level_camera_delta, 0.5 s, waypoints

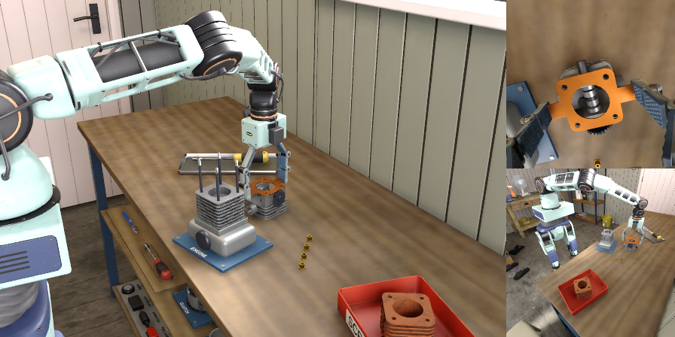R 13 614 1258, -1 100 0, 73 0 69, 115. Base. Camera 680, -1 41 91, 100 3 0

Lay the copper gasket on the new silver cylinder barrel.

R477337462500500500497
